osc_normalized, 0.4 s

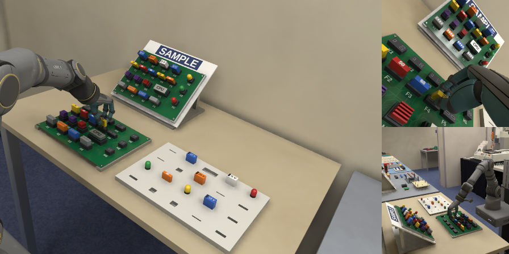R 537 188 37, 4 1 -100, 100 -7 4, 4, tips 13 31 104, 20 47 106, 5 48 105. Base. Camera -52 -471 581, 74 43 -52, 57 -81 14

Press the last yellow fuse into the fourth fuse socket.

[0.000, -0.002, -0.078, 0.000, 0.000, 0.000, 1.00, 0.000, 0.000, 0.000, 0.000, 0.000, 0.000, 0.000, 0.000, 0.000, 0.000, 0.000, 0.000]
